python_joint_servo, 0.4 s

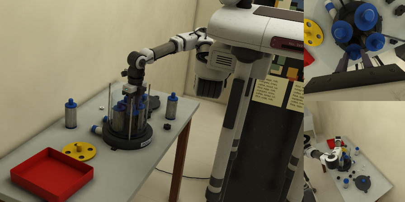R joints 74 103 -92 138 -83 79 78, 561 -26 178, 1 0 -100, -25 -97 0, 37. Torso joints 666. Base. Camera -6 1224 880, 32 -84 -43, -91 -40 9
arm.servo_j([1.289, 1.796, -1.606, 2.417, -1.453, 1.381, 1.368])
arm.gripper.move(0.037)
torso.move(0.666)
base.move(0.000, 0.000, 0.000)

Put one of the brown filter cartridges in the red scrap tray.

arm.gripper.move(0.000)
